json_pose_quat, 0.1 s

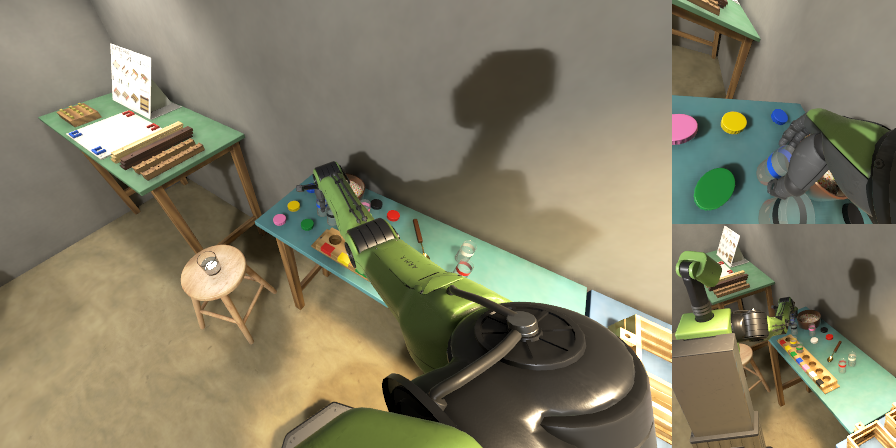R 717 -328 59, 0 0 -100, 93 -37 0, 51, tips 15 13 125, 24 80 126, 7 78 126, -10 40 66. Base. Head -30 49. Camera 118 -39 702, 57 -33 -75, -50 -87 0
{"arm": {"position": [0.717, -0.328, 0.059], "rotation": [0.001, -0.828, -0.561, 0.000], "gripper": 0.051, "thumb": [0.015, 0.013, 0.125], "index": [0.024, 0.080, 0.126], "middle": [0.007, 0.078, 0.126], "ring": [-0.010, 0.040, 0.066]}, "base": [0.000, 0.000, 0.000], "head": [-0.525, 0.855]}

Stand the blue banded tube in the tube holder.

{"arm": {"position": [0.717, -0.328, 0.051], "rotation": [-0.003, -0.827, -0.562, -0.001], "gripper": 0.044, "thumb": [0.015, 0.016, 0.125], "index": [0.024, 0.075, 0.126], "middle": [0.007, 0.073, 0.126], "ring": [-0.010, 0.041, 0.065]}, "head": [-0.523, 0.855]}
